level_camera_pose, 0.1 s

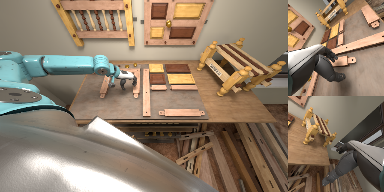R 578 282 91, 12 98 17, 56 -21 80, 96, tips 15 -12 123, 21 106 124, 4 106 125. L -94 469 402, -1 100 0, -84 0 -54, 55, tips 15 -12 124, 21 -82 125, 4 -82 125. Base. Head 30 55. Camera 568, 0 82 57, 100 0 0
R645570273512598517556479580096t500500500i500500500m500500500 L477617350499600500416500446055t500500500i500500500m500500500 B500500500 E500500

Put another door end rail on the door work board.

L491617344499600501427500431055
